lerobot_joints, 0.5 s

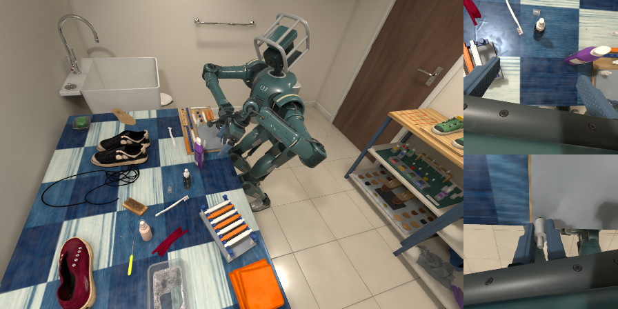R joints 96 -5 -102 94 -84 77 -97, 332 112 798, 0 0 -100, 27 -96 0, 15. L joints 94 83 -63 117 92 -89 24, 428 369 1015, 50 -8 -86, -18 -98 -1, 110. Torso joints 268. Base. Camera 622 1001 1594, -27 -67 -69, -96 28 10
{"right_j1.pos": 96.4, "right_j2.pos": -5.3, "right_j3.pos": -102.3, "right_j4.pos": 94.4, "right_j5.pos": -84.4, "right_j6.pos": 76.5, "right_j7.pos": -97.1, "right_grip.pos": 14, "left_j1.pos": 93.7, "left_j2.pos": 83.3, "left_j3.pos": -63.1, "left_j4.pos": 117.5, "left_j5.pos": 91.8, "left_j6.pos": -89.4, "left_j7.pos": 24.4, "left_grip.pos": 100, "t1.pos": 268.0, "forward.pos": 0.0, "left.pos": 0.0, "turn_left.pos": 0.0}

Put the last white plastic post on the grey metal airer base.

{"right_j1.pos": 95.3, "right_j2.pos": -5.5, "right_j3.pos": -103.4, "right_j4.pos": 94.1, "right_j5.pos": -85.5, "right_j6.pos": 75.5, "right_j7.pos": -97.0, "right_grip.pos": 8, "left_j1.pos": 93.7, "left_j2.pos": 83.3, "left_j3.pos": -63.1, "left_j4.pos": 117.4, "left_j5.pos": 91.7, "left_j6.pos": -89.4, "left_j7.pos": 24.4, "left_grip.pos": 100, "t1.pos": 268.0, "forward.pos": -0.1, "left.pos": 0.1, "turn_left.pos": 0.0}
